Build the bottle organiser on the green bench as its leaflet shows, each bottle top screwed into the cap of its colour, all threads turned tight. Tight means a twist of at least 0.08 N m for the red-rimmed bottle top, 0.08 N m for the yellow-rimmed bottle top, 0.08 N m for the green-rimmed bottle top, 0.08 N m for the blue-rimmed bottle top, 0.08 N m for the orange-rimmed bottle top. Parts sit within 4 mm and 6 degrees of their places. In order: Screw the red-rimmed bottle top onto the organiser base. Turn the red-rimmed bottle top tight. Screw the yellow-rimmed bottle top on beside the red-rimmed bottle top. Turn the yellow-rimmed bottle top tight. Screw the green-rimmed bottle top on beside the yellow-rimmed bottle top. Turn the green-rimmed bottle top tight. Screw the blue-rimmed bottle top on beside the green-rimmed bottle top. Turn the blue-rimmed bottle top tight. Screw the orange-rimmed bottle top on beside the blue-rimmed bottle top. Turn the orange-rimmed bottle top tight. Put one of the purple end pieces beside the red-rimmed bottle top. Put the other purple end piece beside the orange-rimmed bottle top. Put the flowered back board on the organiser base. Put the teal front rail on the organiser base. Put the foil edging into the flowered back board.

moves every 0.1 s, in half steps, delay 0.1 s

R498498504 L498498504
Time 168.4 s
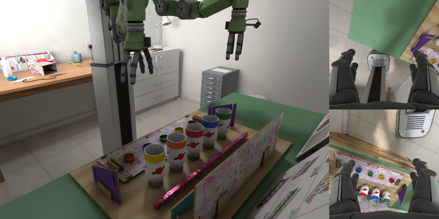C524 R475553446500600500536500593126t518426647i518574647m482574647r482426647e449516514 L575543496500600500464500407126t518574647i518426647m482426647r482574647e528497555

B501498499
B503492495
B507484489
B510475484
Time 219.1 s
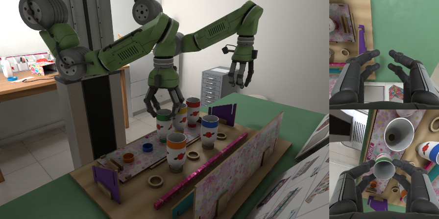C524 R499575411500600500589500455038t518473646i518526646m482526646r482474646e427538428 L574566462500600500569500572019t518518646i518483646m482482646r482517646e508531490

R497498500500542500500t500497500i500503500m500502500r500498500
R496498501500528500500t500497500i500503500m500502500r500497500
R497498500500518500500i500503500m500503500r500497500
Ri500502500m500502500
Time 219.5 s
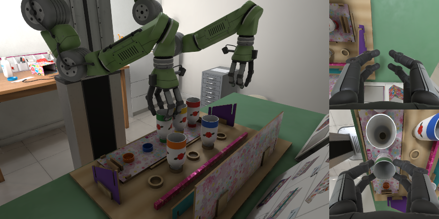C524 R499575412500600500567500426043t518470646i518529646m482528646r482472646e427539428 L574566462500600500569500572019t518518646i518483646m482482646r482517646e508531490

Ri500502500m500503500r500498500
Rt500499500i500502500r500498500
R499498501
R499494501t500498500i500502500m500502500r500498500
R500476500500496500500
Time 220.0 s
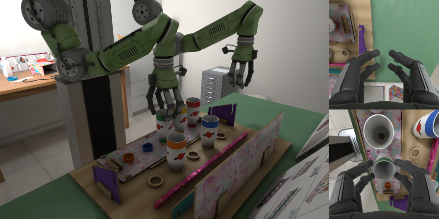C524 R499575412500600500565500424047t518468646i518531646m482532646r482469646e428539428 L574566462500600500569500572019t518518646i518483646m482482646r482517646e508531490

R504458499500484500500
R521466496500452500500
R537482492500418500500
R548494489499402499500
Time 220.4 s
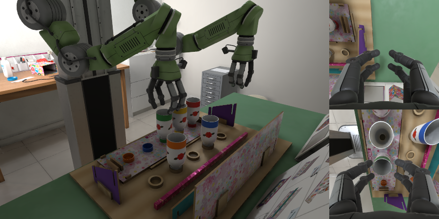C524 R501569411500600500577500436050t518467646i518533646m482533646r482467646e431534427 L574566462500600500569500572019t518518646i518483646m482482646r482517646e508531490

R550500491499400499500
R550500491500400500500
R547498491501400499500
R544498491500400497500
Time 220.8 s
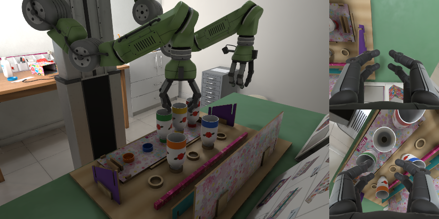C524 R512569409499600500600501507050t518467646i518533646m482533646r482467646e441530425 L574566462500600500569500572019t518518646i518483646m482482646r482517646e508531490

R544500491499400499500
R547500491499400499500
R547500491500400497500
R547500491500402497500
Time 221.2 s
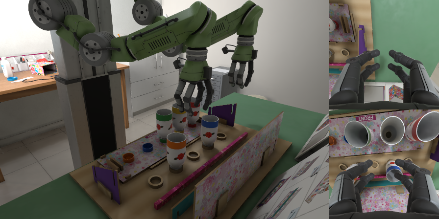C524 R523569407500600500567500574050t518467646i518533646m482533646r482467646e450525423 L574566462500600500569500572019t518518646i518483646m482482646r482517646e508531490

R544502491499402499500
R534512492499410499500
R521522496500424497500
R507518499501456499500
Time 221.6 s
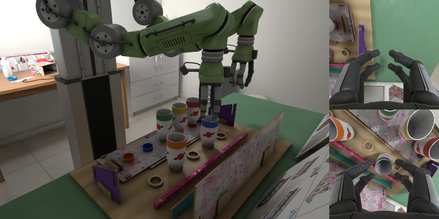C524 R533571405500600500501500600050t518467646i518533646m482533646r482467646e459520421 L574566462500600500569500572019t518518646i518483646m482482646r482517646e508531490

R499504499500486500500
R494498500499498499500
R496498501
hold
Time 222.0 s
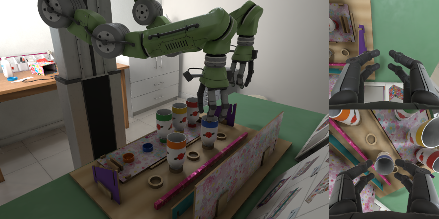C524 R535573405500600500480500598050t518467646i518533646m482533646r482467646e460520421 L574566462500600500569500572019t518518646i518483646m482482646r482517646e508531491

R497500500
R497508500
R496516501t500502500i500498500m500498500r500502500
R496520501t500501500m500497500r500503500
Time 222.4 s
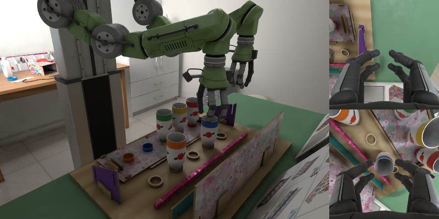C524 R535574405500600500481500598050t518467646i518533646m482533646r482467646e459520421 L574566462500600500569500572019t518518646i518483646m482482646r482517646e508531490

R497518500t500505500i500492499m500492499r500508499
R497512500t500503500i500496500m500496500r500504500
R497504500t500504501i500496501m500496501r500504501
Rt500504501i500501501m500496501r500499501
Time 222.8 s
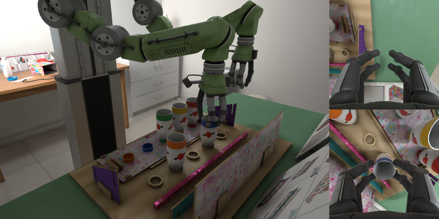C524 R535578405500600500481500598041t518471646i518528646m482528646r482472646e459521421 L574566462500600500569500572019t518518646i518483646m482482646r482517646e508531491

Rt500504500
Rt500501499i500496499m500497499r500504499
R497494500500496500500t500504498i500491498m500492497r500510498
R497470500500478500500t500508497i500486496m500487495r500514496
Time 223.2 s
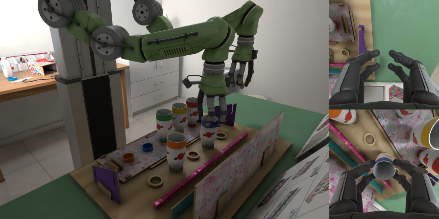C524 R535578405500600500481500598038t518473647i518528647m482526647r482472647e459521421 L574566462500600500569500572019t518518646i518483646m482482646r482517646e508531490

R497444500500456500500m500488496
R494416500500430500500t500508498
R489396500500410500500i500489497m500489497
R479392498500400500500
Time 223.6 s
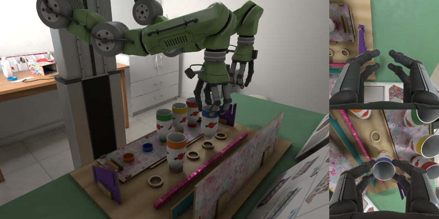C524 R535567405501600500450500587035t519474646i518525646m482524646r482474646e459517421 L574566462500600500569500572019t518518646i518483646m482482646r482517646e508531490

R468402495499396501500
R435434491499394501500
R404466488499396501500
R384488485500398503500
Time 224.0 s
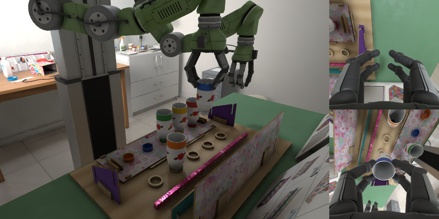C524 R527547404501600500404501527035t519475646i518525646m482524646r482474646e454507421 L574566462500600500569500572019t518518646i518483646m482482646r482517646e508531490

R377496483500400503500
R376500484500398503500e399504517
R381506484500398503500e408520520
R401528488499398501500e422528520
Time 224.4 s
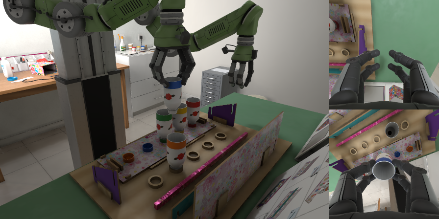C524 R501545400501600500412501452035t519475646i518525646m482524646r482474646e431506424 L574566462500600500569500572019t518518646i518483646m482482646r482517646e508531490

R425554489500396503500e436526520
R458584494499398504500
R486600500499408501500
R497590503500426500500
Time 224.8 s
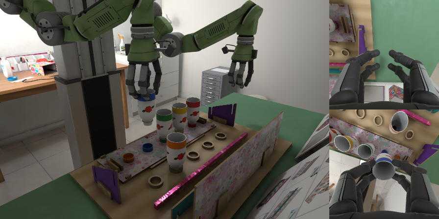C524 R485556398501600500471500404035t519475646i518525646m482524646r482474646e417512429 L574566462500600500569500572019t518518646i518483646m482482646r482517646e508531490

R499564501500446500500
R497534500500470500500
hold
R497498500499500499500
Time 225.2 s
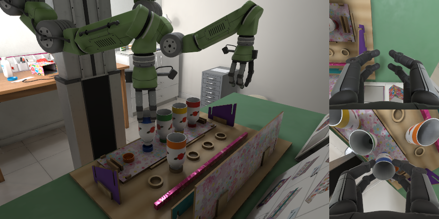C524 R485571398500600500513501401035t519475646i518525646m482524646r482474646e416517429 L574566461500600500569500572019t518518646i518483646m482482646r482517646e508532490

hold
R499500501t500506499i500490498m500491498
R499508501t500504499i500492498m500493498r500510497
R497514500t500503499i500493498m500494499r500508498
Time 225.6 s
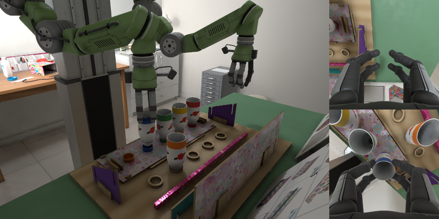C524 R485571398500600500513500401035t519474646i518525646m482524646r482474646e415517430 L574566462500600500569500572019t518518646i518483646m482482646r482517646e508532490

R497514500i500494499m500495499r500507499
R497512500499508499500t500502500i500495499m500496499r500506499
R497506500500546500500i500496499
R499502501501588499500r500506499
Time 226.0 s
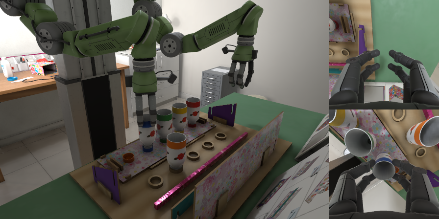C524 R485574398500600500511500401036t519474646i518526646m482525646r482474646e415519430 L574566462500600500569500572019t518518646i518483646m482482646r482517646e508532490

R499500501501606499500m500497500r500505499
R497500500500608500500
R497502500500608500500
R499500501500610500500i500496499
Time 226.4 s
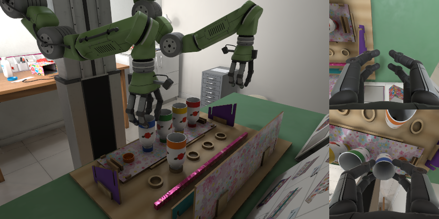C524 R485575398501600500442500419036t519474646i518526646m482525646r482474646e415522430 L574566462500600500569500572019t518518646i518483646m482482646r482517646e508532490

R497500500500610500500
R497502500500608500500t499501499
R497500500501610499500
R497500500501610499500
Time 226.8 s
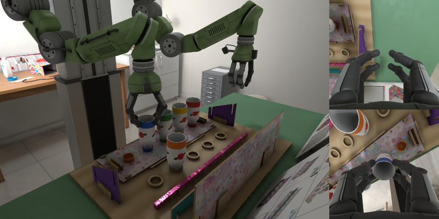C524 R485575398500600500401500488036t519474646i518526646m482525647r482474646e416526429 L574566462500600500569500572019t518518646i518483646m482482646r482517646e508532490

R497500500501610501500t500502500i501497500r501504499
R499500501501608501500
R499500499500610500500
R497500500500610500500
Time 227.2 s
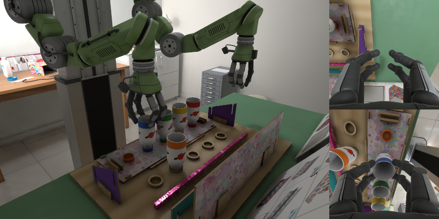C524 R485575398500600500425500566037t518473646i518526646m482525647r482474646e416529429 L574566462500600500569500572019t518518646i518483646m482482646r482517646e508532490

R497502500500610500500
R497502500501608499500
R497500500501608499500i500496499
R497500500501610501500
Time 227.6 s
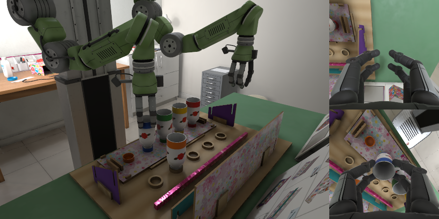C524 R485575398501600500499500600037t518474646i518526646m482525647r482474646e417533429 L574566462500600500569500572019t518518646i518483646m482482646r482517646e508532490

R497500500501610501500
R497500500500608500500
R497502500500608500500m500496499
R497500500501610499500
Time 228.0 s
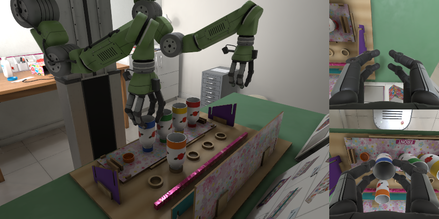C524 R485575398500600500573500568037t518474646i518526646m482525647r482474646e418536428 L574566462500600500569500572019t518518646i518483646m482482646r482517646e508532490

R497500500501610499500e501506499
R497500500500610500500
R497500500500610500500e500500500
R497500500501606499500t500501500i500497499m500497499r500503499
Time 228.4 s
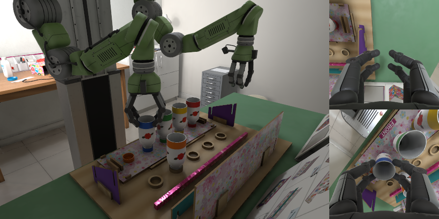C524 R485575398500600500600500492037t518474646i518526646m482525647r482474646e419538428 L574566462500600500569500572019t518518646i518483646m482482646r482517646e508531490

R497500500501596499500i500499500m500499500r500501500e500498500 Le501502499
R497500500500582500500t500499500i500501500m500501500r500499500
R497500500500560500500t500499500m500502500r500499500
R499500501501544499500t500498500i500502500m500502500r500498500
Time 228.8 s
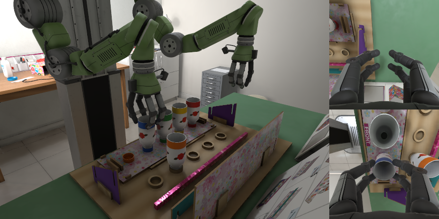C524 R485575398500600500569500428038t518473646i518527646m482526647r482473646e419538428 L574566462500600500569500572019t518518646i518483646m482482646r482517646e508532490

R499498501501528499500t500497500i500503500m500503500r500497500
R497498500500508500500t500496500i500504500m500504500r500496500
R497496500500464500500m500504500
R499496501500420500500i500503500m500504500
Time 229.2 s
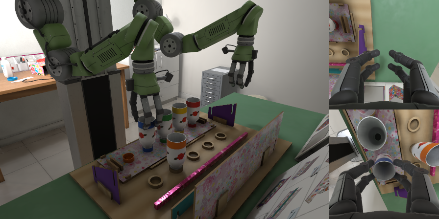C524 R485575398500600500552500414044t518470647i518530646m482529647r482470646e419538428 L574566462500600500569500572019t518518646i518483646m482482646r482517646e508532490

R497498500499400499500t500499500m500502500r500498500
R497498500499396499500
R497498500499396501500
R499498501499396501500
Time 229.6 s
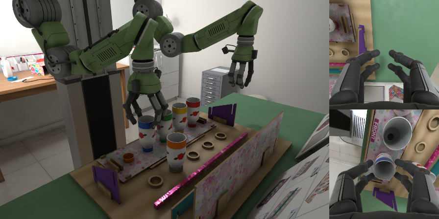C524 R485575398501600500594499466048t518468646i518532646m482532647r482468646e418536428 L574566462500600500569500572019t518518646i518483646m482482646r482517646e508532490

R499500501500396500500
R499500501500396500500
R497498500499396499500
R496500501499396499500
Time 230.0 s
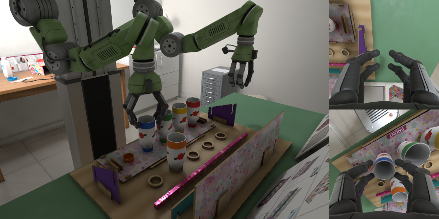C524 R485575398500600500590500544049t518468646i518532646m482532647r482468646e418534428 L574566462500600500569500572019t518518646i518483646m482482646r482517646e508532490

R497500500500396500500
R499498501500398500500
R499498501500398500500
R497498500499396499500
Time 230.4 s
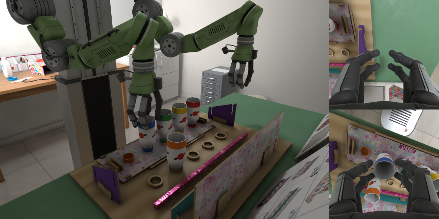C524 R485575398500600500532500595049t518468646i518532646m482532647r482468646e417531429 L574566462500600500569500572019t518518646i518483646m482482646r482517646e508532490

R497500500499396499500
R499500501499396499500
R499498501499396499500
R497498500499398501500
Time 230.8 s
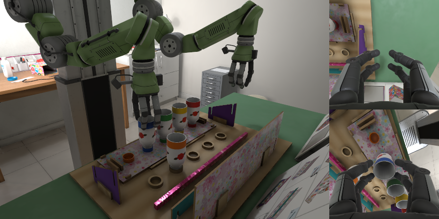C524 R485575398501600500455500589049t518468646i518532646m482532647r482468646e416528429 L574566462500600500569500572019t518518646i518483646m482482646r482517646e508532490

R497500500499396501500
R499500501499396499500
R499498501499396499500
R497498500500396500500t500503500i500497500m500497500r500502500
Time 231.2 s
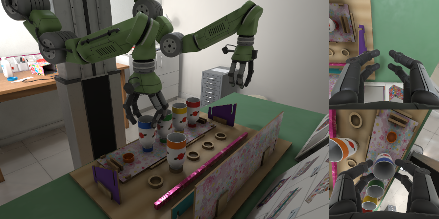C524 R485575398500600500405500530049t518468646i518532646m482532647r482468646e416525429 L574566462500600500569500572019t518518646i518483646m482482646r482517646e508532490

R497498500500396500500t500505500i500495500m500495500r500505500
R497500500499404499500m500495500
R499500501499440499500t500505500i500495500m500494500r500505500
R499500501500480500500t500504500i500495500r500504500
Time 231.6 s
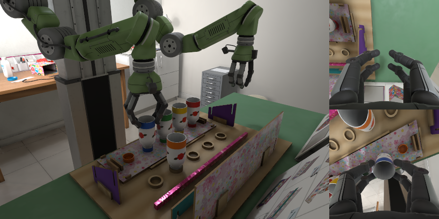C524 R485575398500600500411500455041t518472646i518529646m482528647r482471646e415522430 L574566462500600500569500572019t518518646i518483646m482482646r482517646e508532490

R497498500t500502500i500498500m500497499r500502500
R497498500t500502499i500496499m500495498r500504499
R497498500500508500500
R499498501500544500500t500503499i500497499r500503499
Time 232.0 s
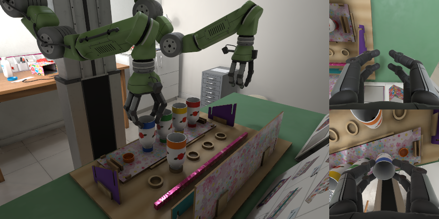C524 R485575398500600500415500447037t518473647i518526647m482526647r482473646e415522430 L574566462500600500569500572019t518518646i518483646m482482646r482517646e508532490

R499498501500582500500
R497498500500598500500
R497498500501600499500
R499500501501602499500
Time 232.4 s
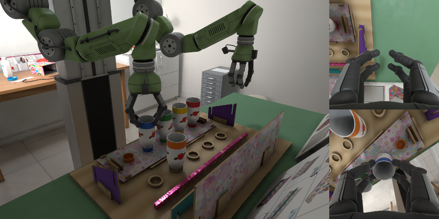C524 R485575398500600500400500496036t518473646i518525646m482526646r482474646e416524429 L574566462500600500569500572019t518518646i518483646m482482646r482517646e508532490

R499500501500602500500
R497498500501602501500
R497498500501602501500
R499498501500602500500
